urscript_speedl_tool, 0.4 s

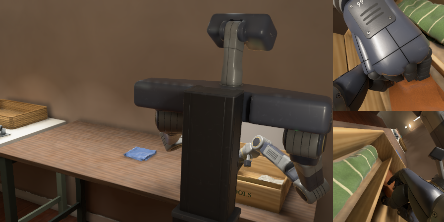R 295 672 1471, -4 94 34, -90 -18 40, 24, tips 15 20 125, 15 74 125, 7 43 74, -10 40 66, -22 39 60. L 328 693 1540, -22 94 25, -86 -31 40, 0, tips 16 -35 126, 18 -51 126, 6 -45 63, -10 -43 56, -22 -42 51. Base. Camera 1538, 1 25 97, 100 -2 0

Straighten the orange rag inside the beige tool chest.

speedl(in_tool([0.009, -0.007, 0.030, 0.00, 0.00, 0.00]), a=5) # right
rq_move(192) # right
set_thumb([0.000, 0.000, 0.000]) # right
set_index([0.000, 0.000, 0.000]) # right
set_middle([0.000, 0.000, 0.000]) # right
set_ring([0.000, 0.000, 0.000]) # right
set_little([0.000, 0.000, 0.000]) # right
speedl(in_tool([0.000, 0.000, 0.000, 0.00, 0.00, 0.00]), a=5) # left
rq_move(254) # left
set_thumb([0.000, 0.000, 0.000]) # left
set_index([0.000, 0.000, 0.000]) # left
set_middle([0.000, 0.000, 0.000]) # left
set_ring([0.000, 0.000, 0.000]) # left
set_little([0.000, 0.000, 0.000]) # left
set_base([0.000, 0.000, 0.000])
